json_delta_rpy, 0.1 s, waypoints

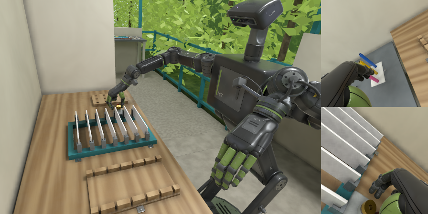R 473 -460 906, -1 0 -100, 100 0 -1, 37, tips 11 17 125, 24 71 126, 7 68 125, -10 41 66, -22 39 60. L 348 337 1107, 0 0 -100, -97 -25 0, 96, tips 15 12 123, 21 -106 124, 4 -106 125, -13 -107 122, -28 -104 102. Base. Camera 666 616 1434, -36 -83 -43, -93 37 7

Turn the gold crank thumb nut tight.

{"right": {"position": {"x": -26.9, "y": 24.6, "z": 0.5}, "rotation": {"roll": 0.1, "pitch": -0.2, "yaw": 0.5}, "grip": 0.29, "thumb": {"thumb_x": 6.0, "thumb_y": 11.0, "thumb_z": -1.0}, "index": {"index_x": 0.0, "index_y": -0.6, "index_z": 0.1}, "middle": {"middle_x": 0.0, "middle_y": 2.0, "middle_z": 1.0}, "little": {"little_x": 0.2, "little_y": 0.1, "little_z": 0.0}}, "left": {"position": {"x": 0.4, "y": 0.8, "z": -0.4}, "rotation": {"roll": -0.2, "pitch": 0.2, "yaw": -0.3}}, "base": {"forward": 0.1, "left": 0.1, "turn_left": 0.1}}
